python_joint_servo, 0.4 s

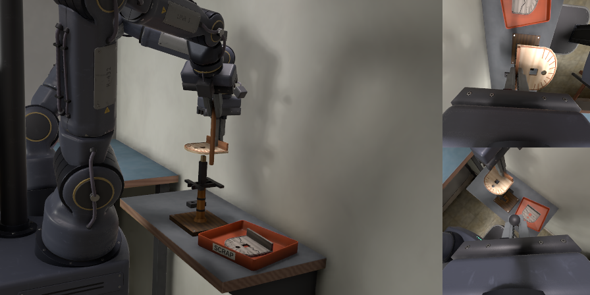R joints 7 -6 33 113 -4 47 -20, 391 -78 350, 42 39 -82, 69 -73 0, 8. L joints -11 36 13 80 -27 75 -58, 512 100 234, 0 0 -100, -100 0 0, 4. Torso joints 535. Base. Camera -221 -1086 531, 52 83 -22, 85 -52 6
right.servo_j([0.130, -0.105, 0.571, 1.979, -0.061, 0.820, -0.355])
right.gripper.move(0.008)
left.servo_j([-0.194, 0.625, 0.235, 1.389, -0.476, 1.315, -1.016])
left.gripper.move(0.004)
torso.move(0.535)
base.move(0.000, 0.000, 0.000)

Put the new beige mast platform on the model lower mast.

right.gripper.move(0.006)
left.servo_j([-0.180, 0.648, 0.225, 1.430, -0.488, 1.252, -1.007])
left.gripper.move(0.000)
